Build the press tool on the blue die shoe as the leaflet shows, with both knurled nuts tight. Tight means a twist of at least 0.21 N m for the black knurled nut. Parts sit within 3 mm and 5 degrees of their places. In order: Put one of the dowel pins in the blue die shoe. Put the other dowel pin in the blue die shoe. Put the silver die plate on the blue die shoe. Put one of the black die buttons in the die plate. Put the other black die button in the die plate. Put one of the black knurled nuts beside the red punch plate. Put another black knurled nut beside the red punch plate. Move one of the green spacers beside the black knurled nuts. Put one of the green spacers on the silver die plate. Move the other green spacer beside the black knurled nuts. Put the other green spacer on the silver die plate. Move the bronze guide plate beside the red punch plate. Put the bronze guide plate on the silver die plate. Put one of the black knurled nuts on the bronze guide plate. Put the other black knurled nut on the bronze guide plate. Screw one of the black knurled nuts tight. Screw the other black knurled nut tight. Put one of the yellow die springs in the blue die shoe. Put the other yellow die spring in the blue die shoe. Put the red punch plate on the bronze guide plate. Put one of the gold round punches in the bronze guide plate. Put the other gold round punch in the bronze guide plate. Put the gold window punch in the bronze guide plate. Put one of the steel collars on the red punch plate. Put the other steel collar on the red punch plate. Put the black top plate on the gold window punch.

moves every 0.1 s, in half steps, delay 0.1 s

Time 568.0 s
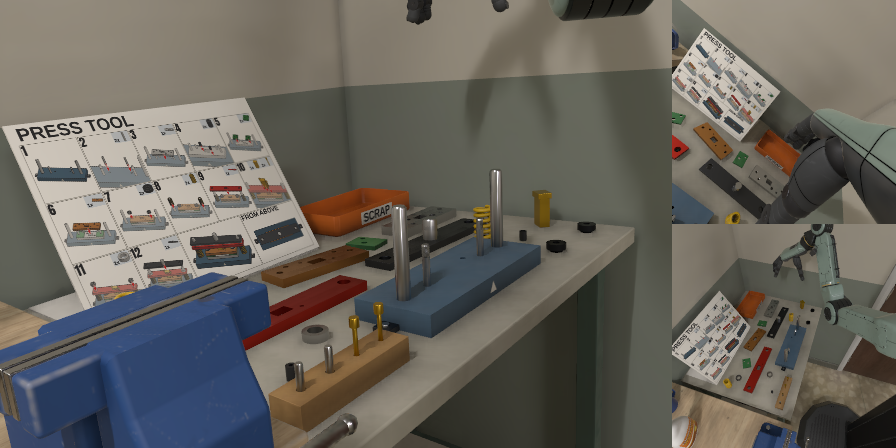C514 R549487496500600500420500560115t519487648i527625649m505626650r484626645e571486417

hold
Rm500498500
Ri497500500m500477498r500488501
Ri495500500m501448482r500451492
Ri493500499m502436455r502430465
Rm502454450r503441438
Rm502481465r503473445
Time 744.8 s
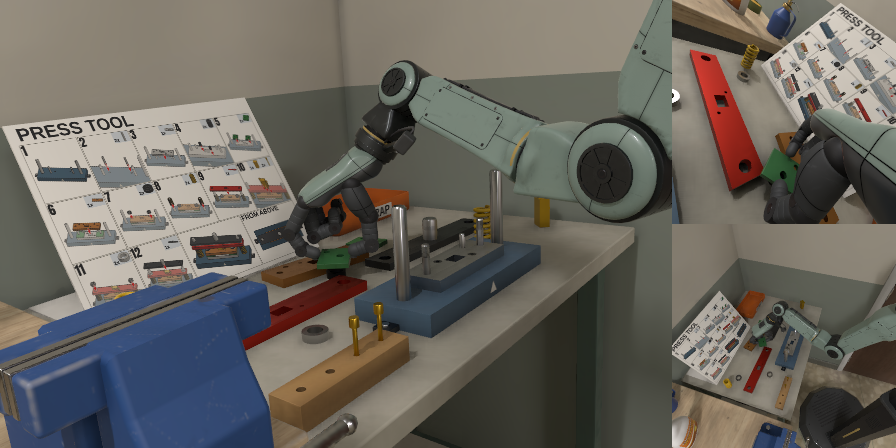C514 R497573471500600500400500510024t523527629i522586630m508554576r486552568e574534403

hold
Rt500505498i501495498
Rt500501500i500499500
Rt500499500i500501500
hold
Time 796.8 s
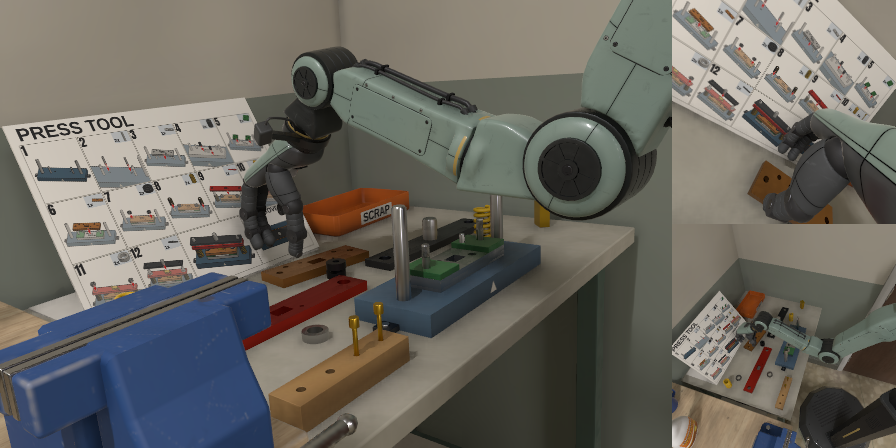C514 R477566474501600500436500577062t519516648i531597650m508597650r487549579e562531399

R502544499
R499534503
R500528500
R500520500
R500510500
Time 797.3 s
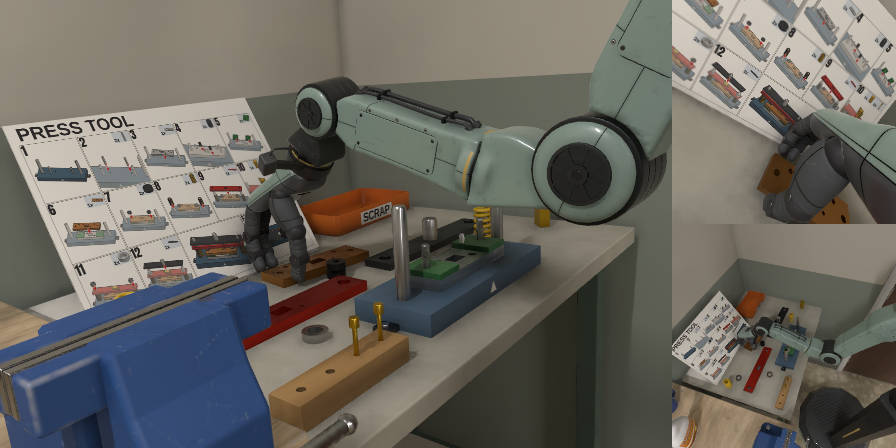C514 R477575474500600500436500577062t519516648i531597650m508597650r487549579e564533398

hold
hold
Rt500501500i500498500m500498500
Rt500505500i500495500m500495500
Rm500495500
Ri500495500m500495500
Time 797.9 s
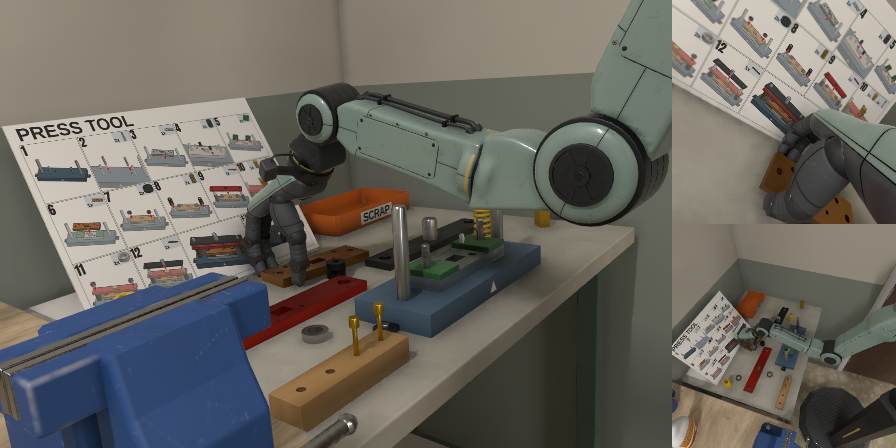C514 R477577474500600501436500577058t519517649i531594650m508594650r487549579e564533398

Rt500499500i500495500m500499500
Rt500506499i500497499m500497499
Rt501518498i499492499m500492498r500500497
R502500499498500501500t502529494i499487497m500487496
R502498499497500503500t503531494i499486498m499486496r500500496
R501494502498500505500t503531493i499483497m499484496r500500497
R503490501498500505500r500500497
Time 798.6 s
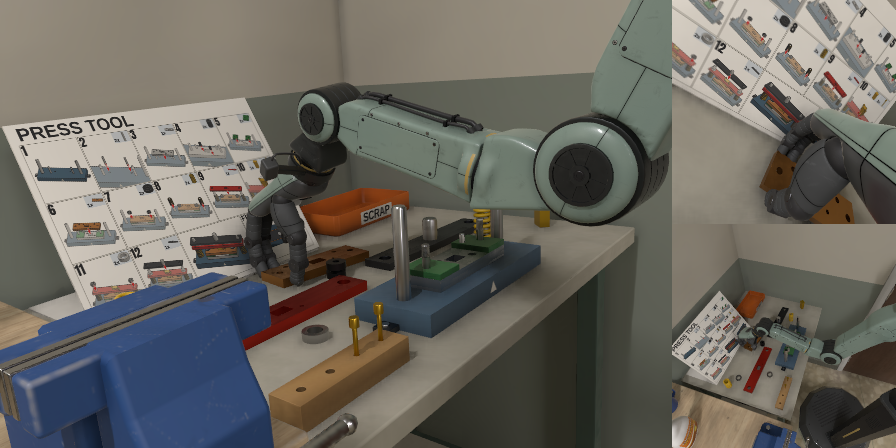C514 R477577474499600499436500577052t519521648i531592650m508592649r487549576e564533398

R503488503498500505500r500500497
R503486503496500506500r500501497
R503484503496500506500
R502484504495500504500r500501497
R503484503495502504500
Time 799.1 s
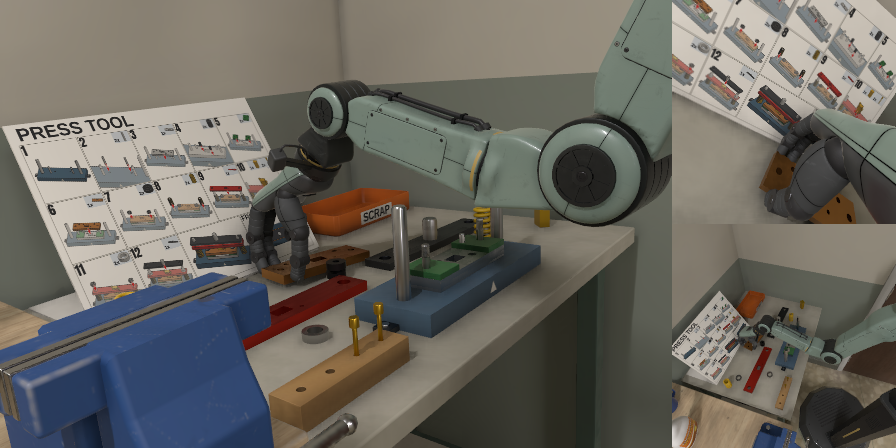C514 R477575475494600495436500576052t520520649i531591650m508591650r487550571e565533399

R503484501498502505500t502531493r500501497
R503488501498500505500
R503488501496500506500
R503486501495500504500
R503486501495500504500
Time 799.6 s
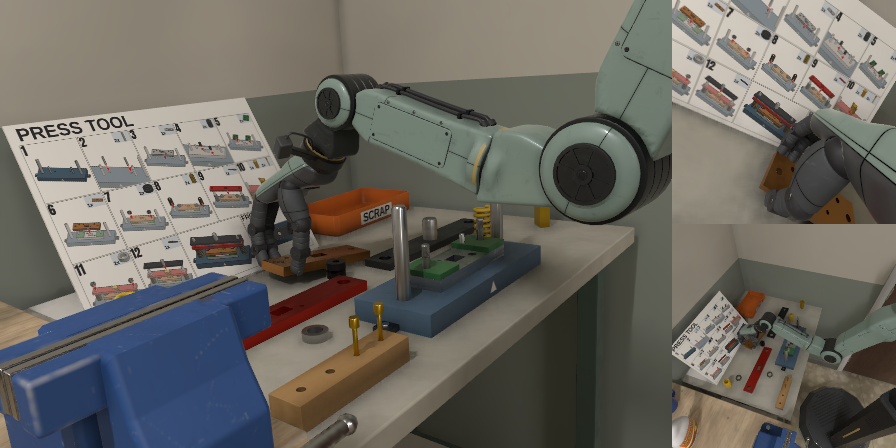C514 R478572475490599492436500577052t519520649i531591650m508591650r487551568e566533400

R503488503496500506500
R504488500498500505500
R504488500498500505500
R503488501495500504500
R503488503495500504500
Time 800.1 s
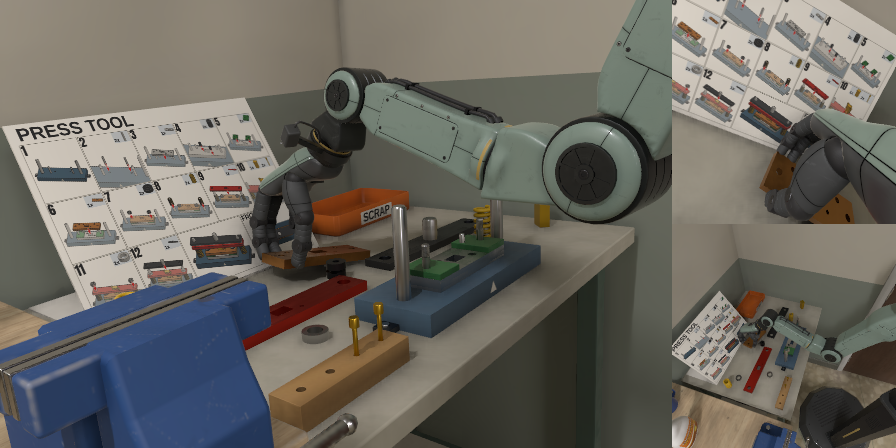C514 R478570475485598488436500577052t519520649i531591650m508591650r487551568e567533401

R503488503496500506500
R503488501496500506500
R505488502496500506500
R505486502496500506500
R506484504494500507500
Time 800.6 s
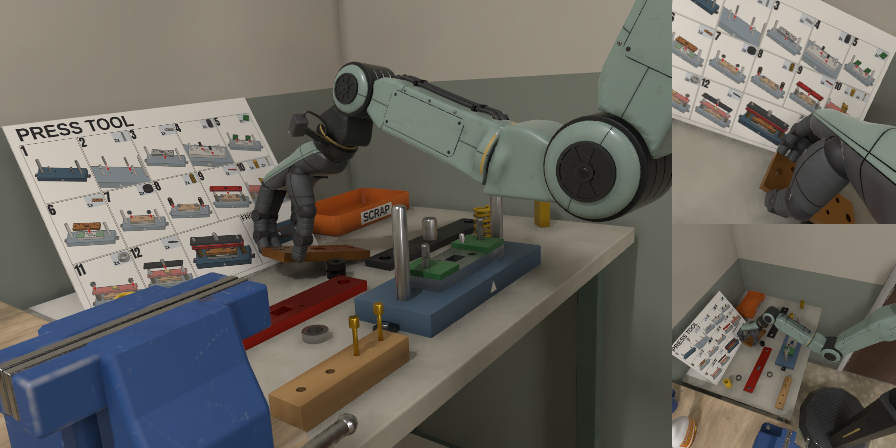C514 R479567476480597484436500577052t519520649i531591650m508591650r487551568e568533402

R509480507493500509500
R509480507492500512500
R509482507491500510500
R509482507491498510500
R509482507491500510500
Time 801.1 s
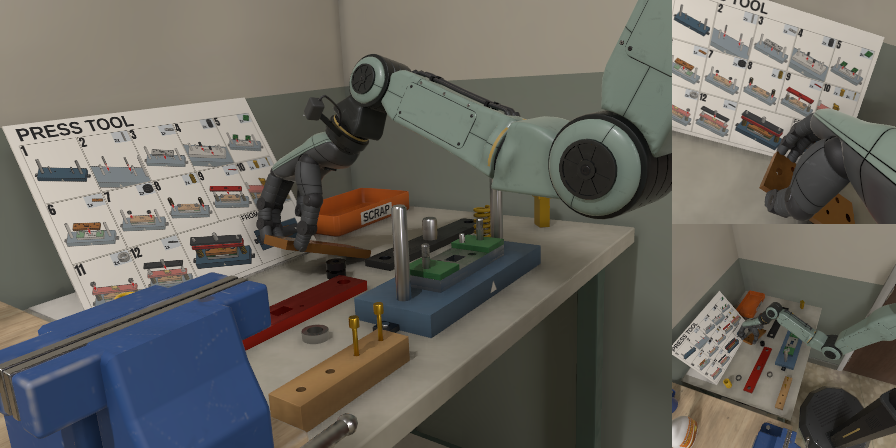C514 R480564477473594478436500577052t519520649i531591650m508591650r487551568e570533403

R509482507491500510500
R510482504493500509500
R510484503495498509500t504531493i498484497r500501499
R511486500495494509500
R510490498495492504500
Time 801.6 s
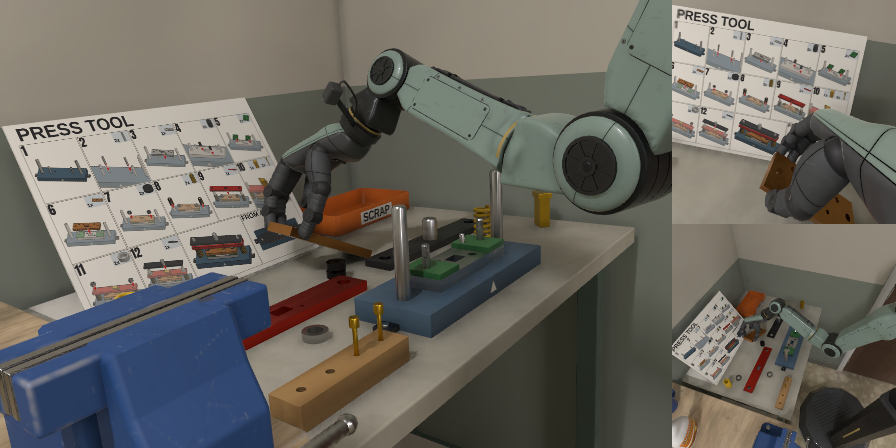C514 R482560478465589471436500576052t519520649i531591650m508591650r487551568e572532406

R508494493498490501500
R498496484500490500500
R489496479500494500500
R479496474
R475496471
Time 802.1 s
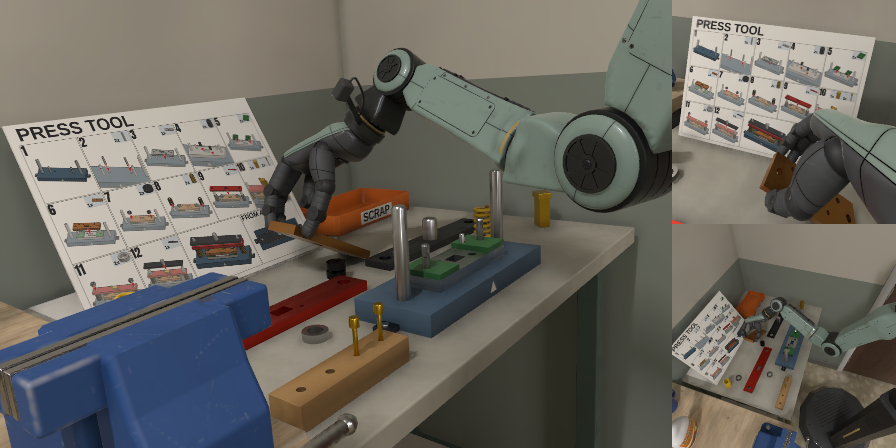C514 R482559475466588466430500571052t519520649i530591650m508591650r487552567e572532406

R480494473500496500500
R489496479500494500500
R498496486501492502500
R507496491501490502500
R510494494500488500500
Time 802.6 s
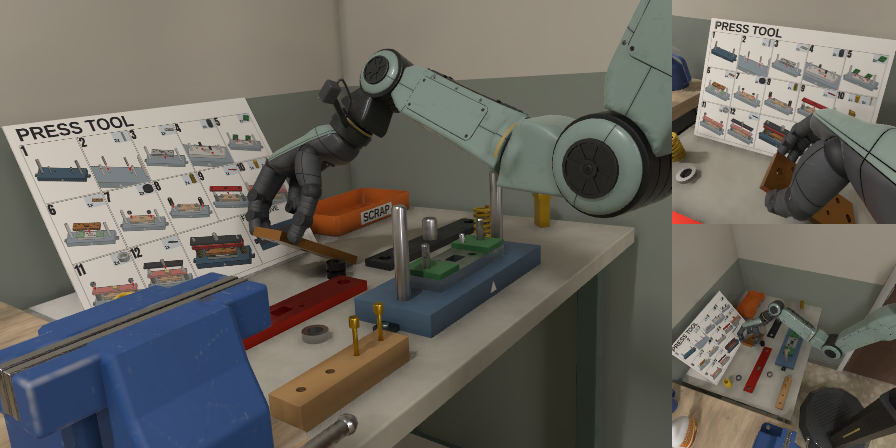C514 R478559468467588465426499567052t519520649i530591650m508591650r487552567e571533404

R510496494500488500500
R510496494500488500500
R511496491498488501500
R512496493500488500500
R512496493500488500500
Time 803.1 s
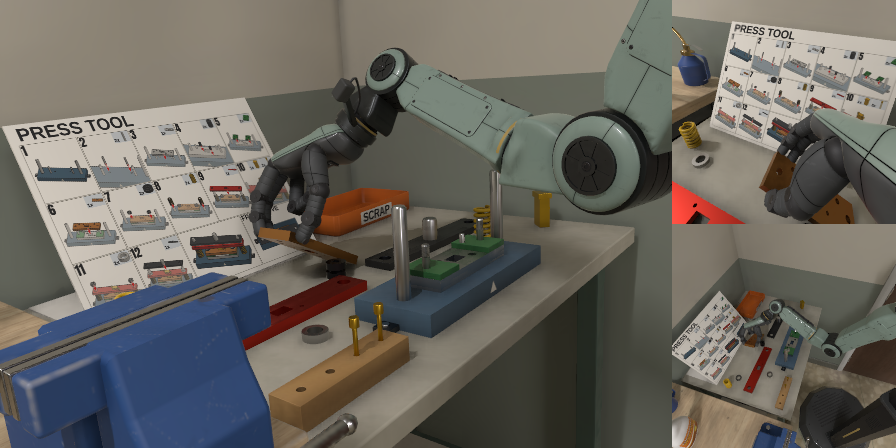C514 R481559466471588461419499558052t519520649i530591650m508591650r487552567e572532406

R511496495500488500500
R511496495500488500500
R510496494500488500500
R510496494500488500500
R510496494500488500500
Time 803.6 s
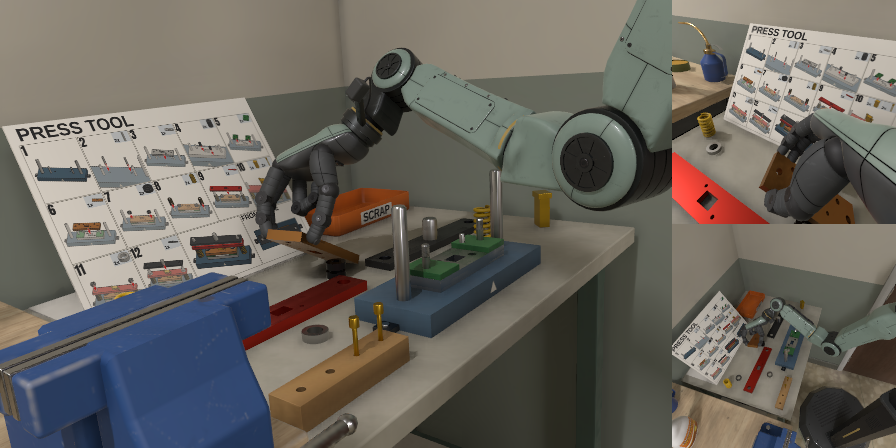C514 R484559465476588459413499550052t519520649i530591650m508591650r487552567e572532407

R511496495500490500500
R513496495500488500500
R513496495500488500500
R512496497497488499500
R512496497498488501500
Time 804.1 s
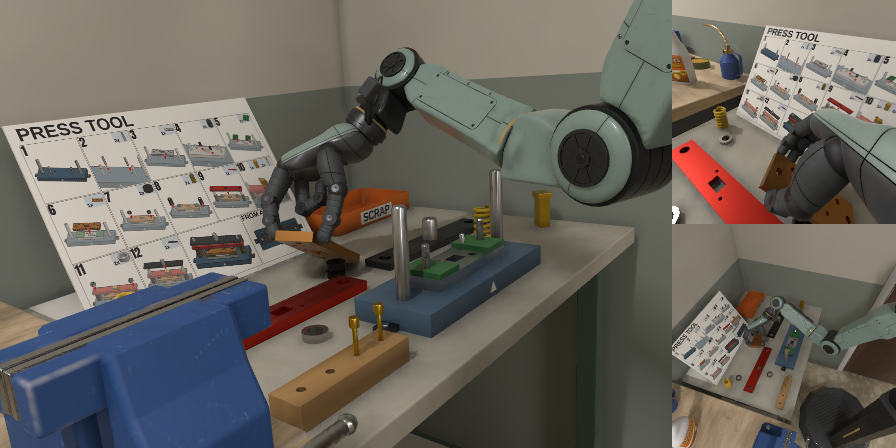C514 R487559463480588457408499540052t520520649i530591650m508591650r487552567e572531409

R511494495500488500500
R511496495500490500500
R507494497500494500500
hold
hold
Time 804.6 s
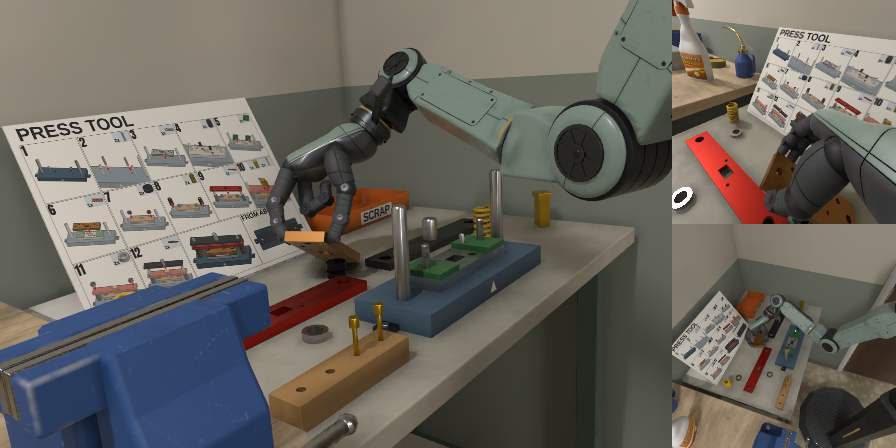C514 R490559462485588455405499531052t519520649i530591650m508591650r487552567e572530411

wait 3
R500496500
hold
hold
R506496498500494500500
R509496496500490500500t502532493
R512496497500488500500
